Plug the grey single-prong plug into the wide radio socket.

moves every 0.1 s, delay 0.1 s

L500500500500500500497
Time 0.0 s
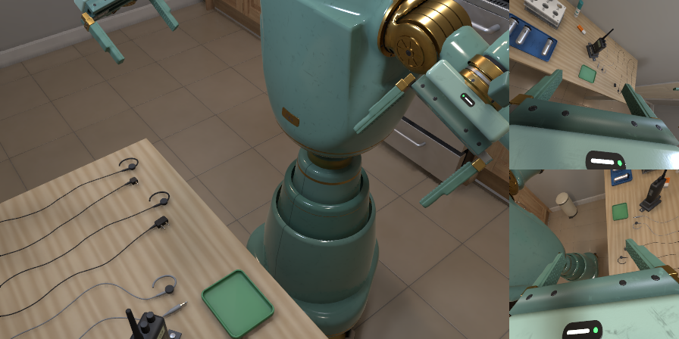C544 R448610439559567454430512429110e419618522 L535605360428565474439460569109e613631377

L498502500502498500500
L494507498506496500494
L489512497511493500500
L484518495516489500492
L479523494521485500500
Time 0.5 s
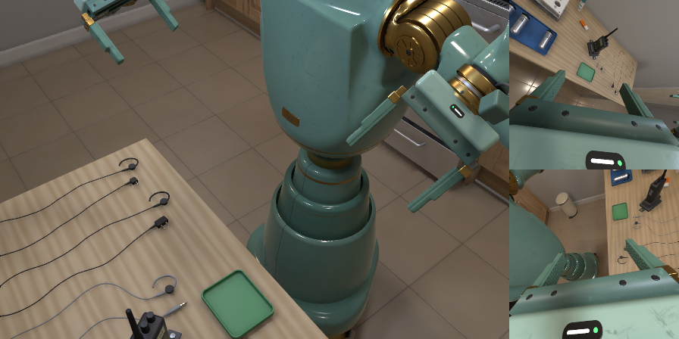C544 R448610439558567454430512429110e419618522 L531610358431569477433451556093e612630376

L475529493525481500491
L472531493527478500500
L471532494527477499491
L470532495526477498500
L469532496525476498492
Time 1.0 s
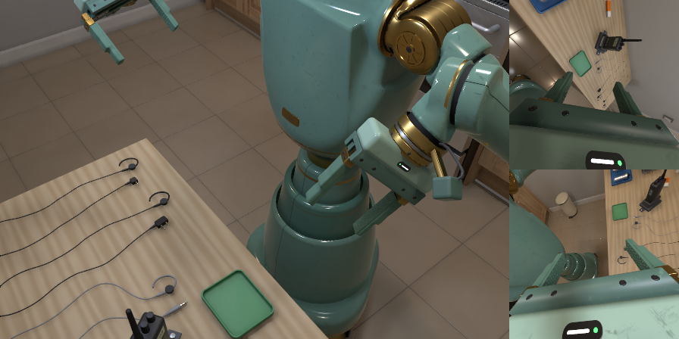C544 R448610439558567454430512429110e419618522 L516627354440579487420440500075e608625370

L468532496524475497500e481485484
L470530497522476496500e475497485
R500499501 L469529498521475495491
L467529499521474494500
L464531500520472493492
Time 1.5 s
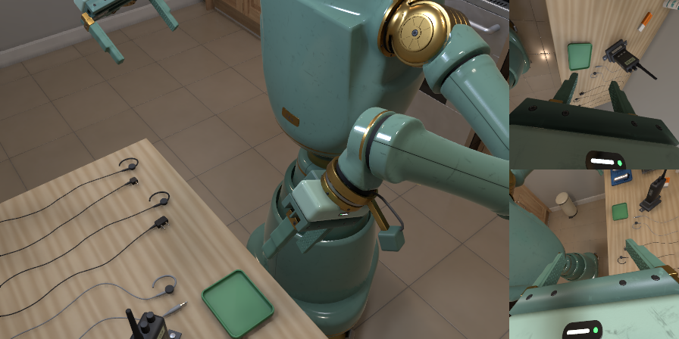C544 R448610439558567454430512429110e419618522 L500643352451587497429458443058e592626363

L464531501519472491500
L464530503517471490491
L465529504515470489500e451508498
L467528505513470488492e455498497
L468528505512469487500e455492498
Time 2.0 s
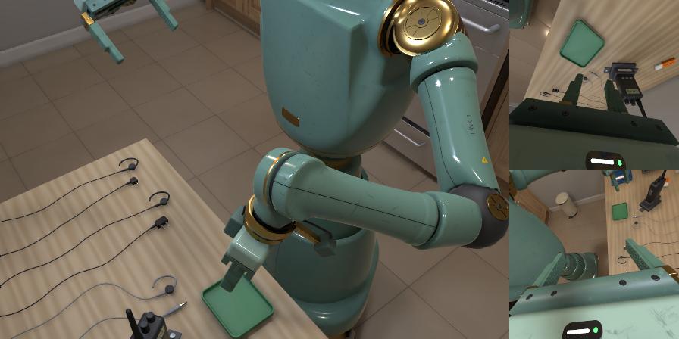C544 R448610440558567454430512429110e419618522 L480660354471596504471495404033e566632361

L468527506510469486495e454490500
L469526507508469485500e452491504
L472524508505469485500e451496510
L473523509503468485500
L476520510502470486500
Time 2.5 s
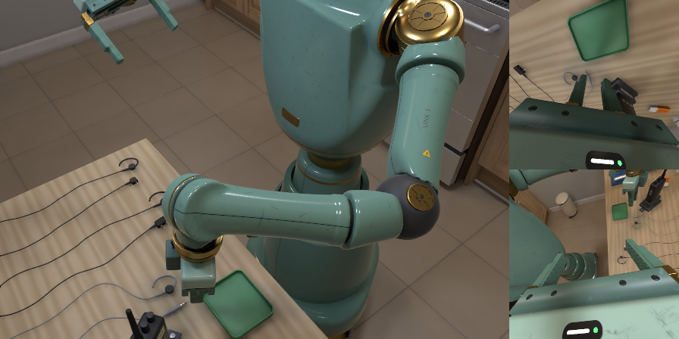C544 R448610439558567454430512429110e419618522 L465674358495600507528508404028e541629365

L481517510500474488500e462495516
L486512508498480491500e471494513
L490508506498485493500
L494506505499489495500
L496503503499494498500
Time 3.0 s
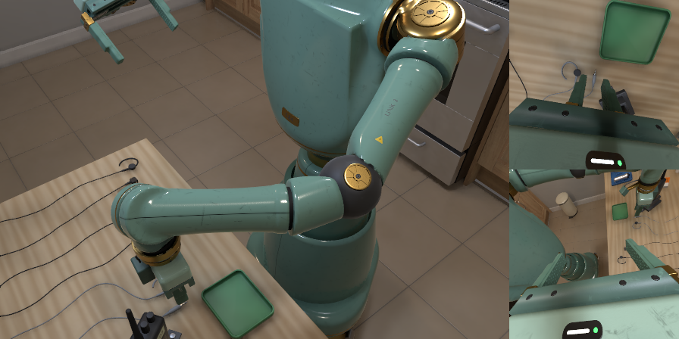C544 R448610440558567454430512429110e419618522 L459680361508599506556501417028e526627372

L498501502499497499500
L500500501
hold
hold
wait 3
L501499500
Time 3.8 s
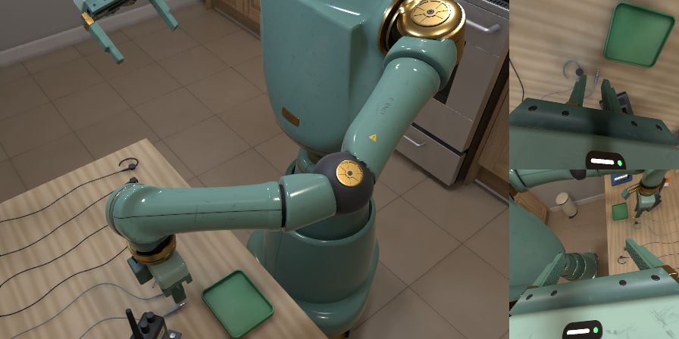C544 R448610439559567454430512429110e419618522 L459680361509599506557500418028e525627373

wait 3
L500503498500499500497
L498508495
L497512494500499500496
L497514494500499500495
L498513495
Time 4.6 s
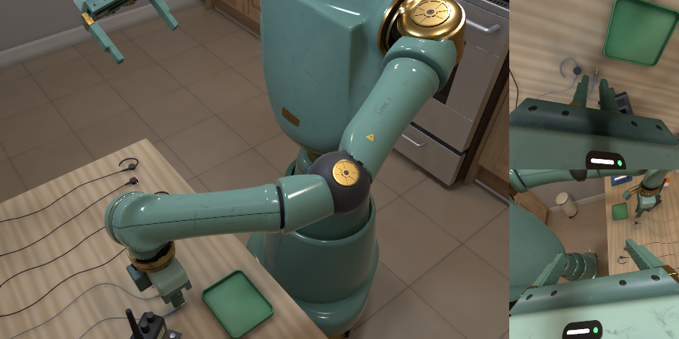C544 R448610439558567454430512429110e419618522 L458684359509599506558500419020e522629375

L499511497
L500509499
L500507500
L500506500
L500504500
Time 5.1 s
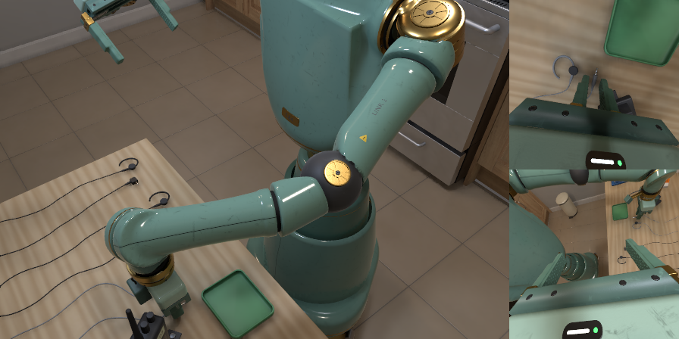C544 R448610439558567454430512429110e419618522 L457689358509599506559500419020e521630377

hold
hold
hold
L501501500
L501502500
L501502501
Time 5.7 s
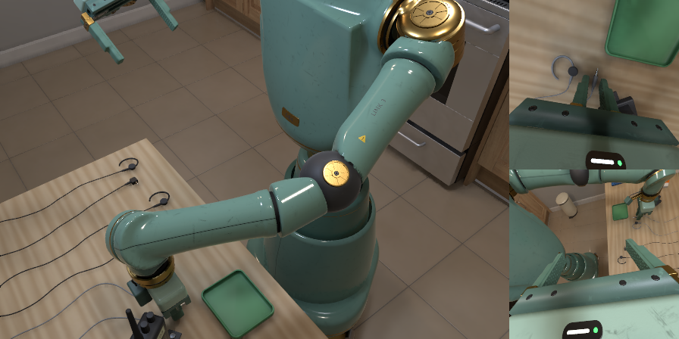C544 R448610440558567454430512429110e419618522 L457690358509599506559500419020e521631377

R501500500
hold
hold
L501501500500500500492
L501500500500500500480
L501499500
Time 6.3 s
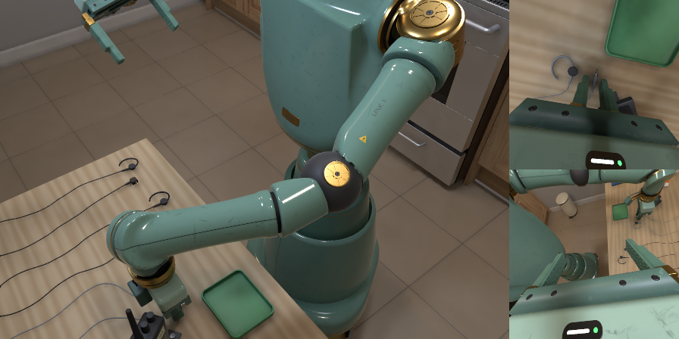C544 R448610440559567454430512429110e419618522 L457690358508599506559500419006e521631377

hold
hold
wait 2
L501493502500501500500
L502486505500504500500
L504480506500510500500
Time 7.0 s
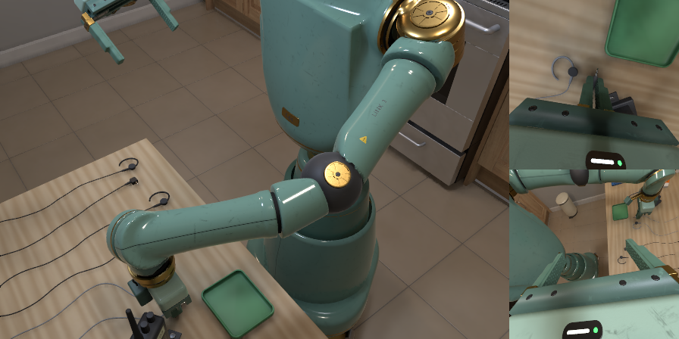C544 R448610439559567454430512429110e419618522 L457687359508599506557500418006e523630375

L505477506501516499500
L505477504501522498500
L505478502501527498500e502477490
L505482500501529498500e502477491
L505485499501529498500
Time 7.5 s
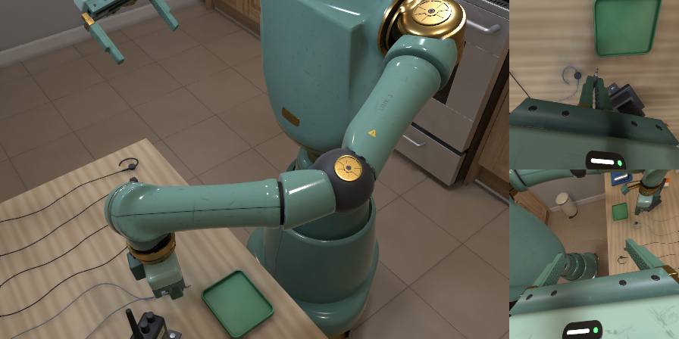C544 R448610439559567454430512429110e419618522 L460676360512599502519500402006e525621370

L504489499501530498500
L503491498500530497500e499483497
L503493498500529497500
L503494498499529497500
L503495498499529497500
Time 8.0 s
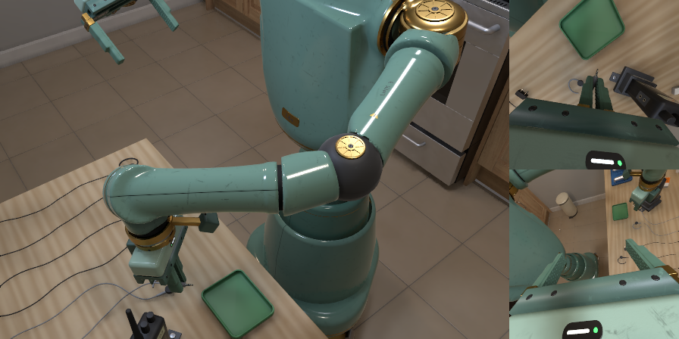C544 R448610439559567454430512429110e419618522 L461672359515599494466500406007e525614369

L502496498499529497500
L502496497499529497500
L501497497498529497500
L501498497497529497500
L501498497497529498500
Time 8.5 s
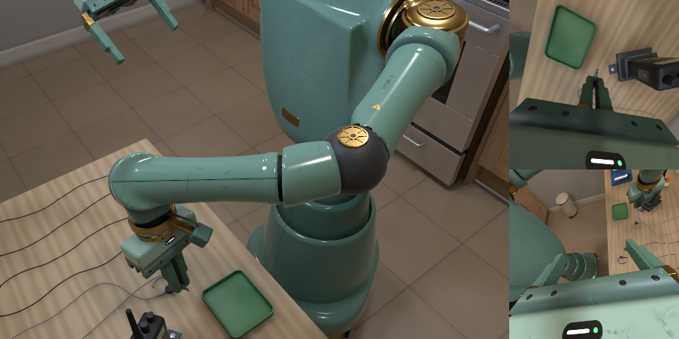C544 R448610439559567454430512429110e419618522 L462671358514597483423500436007e526610367

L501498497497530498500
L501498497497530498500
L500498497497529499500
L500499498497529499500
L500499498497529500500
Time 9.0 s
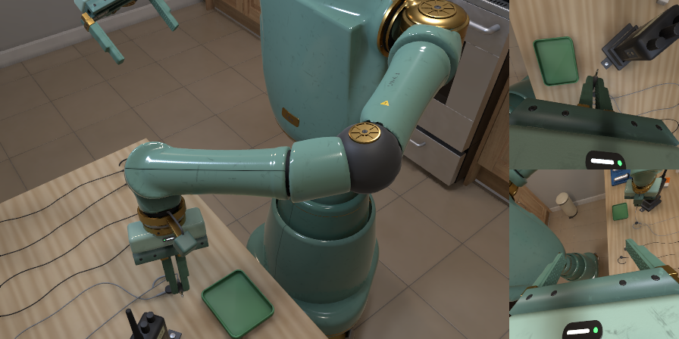C544 R448610439559567454430512429110e419618522 L462670356505596472402500480007e531607364

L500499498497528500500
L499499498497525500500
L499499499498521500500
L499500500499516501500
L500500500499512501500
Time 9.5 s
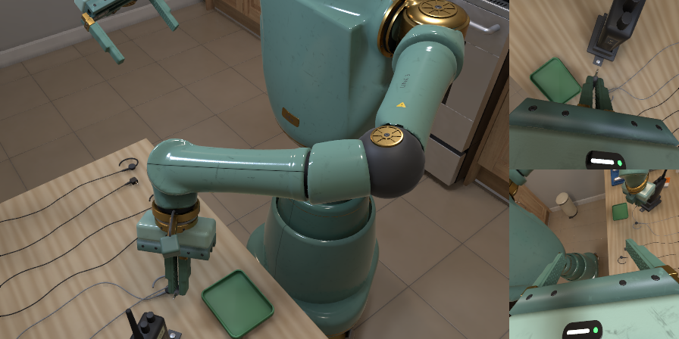C544 R448610439559567454430512429110e419618522 L461670355491594468404500527007e537607362

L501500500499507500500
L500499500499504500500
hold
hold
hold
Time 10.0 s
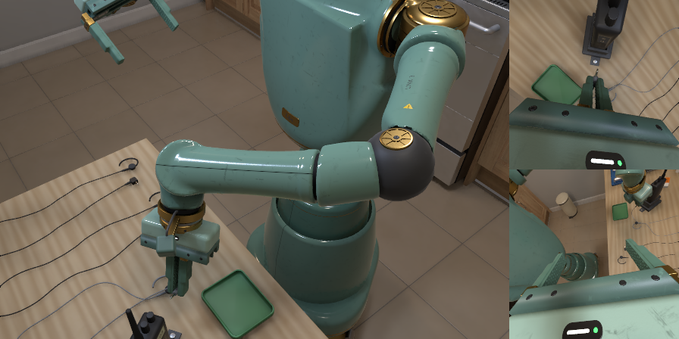C544 R448610439559567454430512429110e419618522 L461670355488594468406500534007e538607361

L499499495511499496500
L497499489522498492500
L495499485525498491500
L494499485522499492500
L495498488514499496500
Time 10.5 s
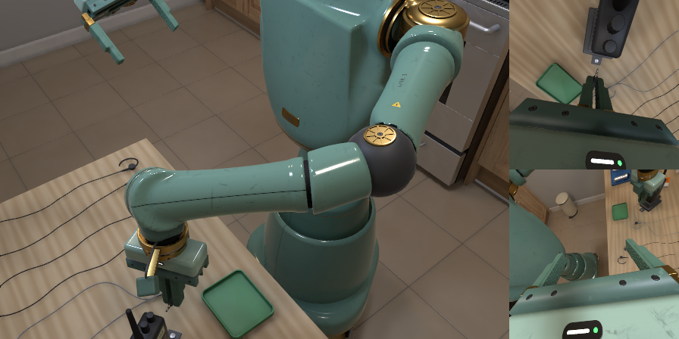C544 R448610439558567454430512429110e419618522 L459670349501600502405500532007e530607365

L497498491
L500499494
L500499497
hold
hold
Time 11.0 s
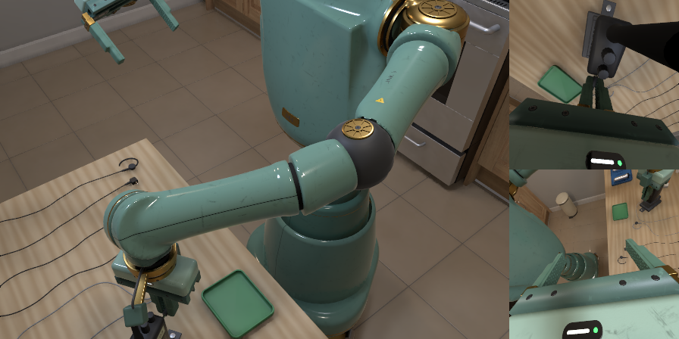C544 R448610439558567454430512429110e419618522 L458670347501600504405500532007e527607367

hold
hold
L500500499
L499500498
L499499498
L499499497
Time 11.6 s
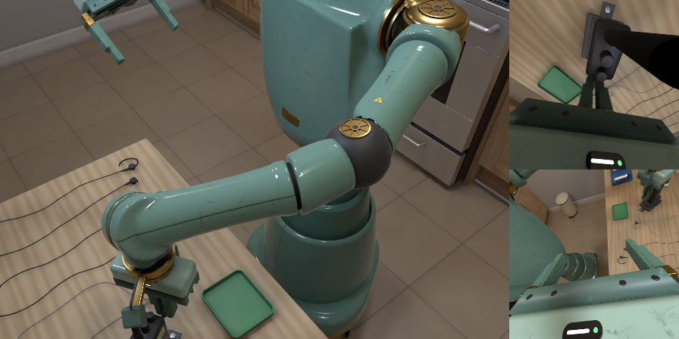C544 R448610439559567454430512429110e419618522 L458670347501600504405500532007e526608367

L499499496
L499500496
L499499496
L499499496499501500500
hold
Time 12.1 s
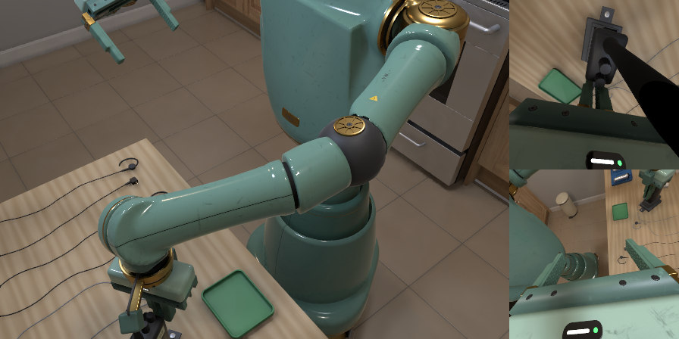C544 R448610440558567454430512429110e419618522 L458670345501600504405500532007e524608369

L499499498
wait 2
L499499497
L498499496
L498499494
L498499494
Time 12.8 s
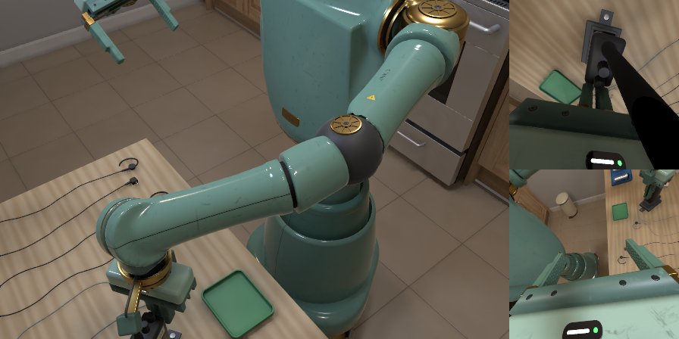C544 R448610440558567454430512429110e419618522 L457670344502600504405500532007e523608369

L497499492
L497499491
L497499491
L497499493
hold
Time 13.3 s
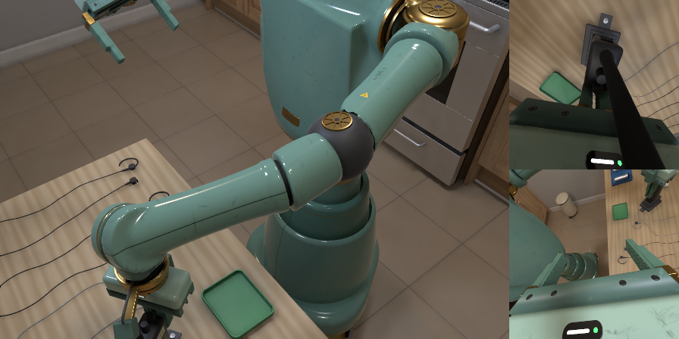C544 R449610440558567454430512429110e419618522 L457670343502600505405500532007e520608371

hold
hold
L499500496
L500500499
L500500501
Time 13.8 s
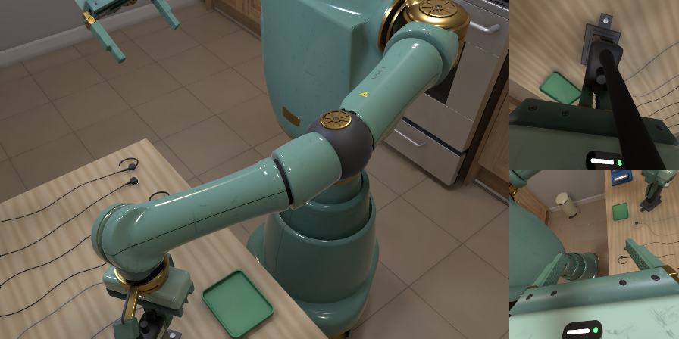C544 R448610440558567454430512429110e419618522 L457670343502600504405500532007e521608370

L500499503
hold
hold
hold
R500499501 L500499502500500500510
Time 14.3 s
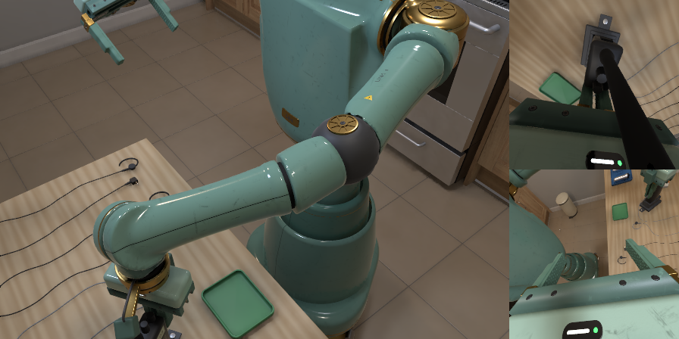C544 R448610439559567454430512429110e419618522 L457670343501600503405500532007e523608369

L500499501500500500515
hold
L500499500500500500514
R501500500 L501496501
L501490503499500500504
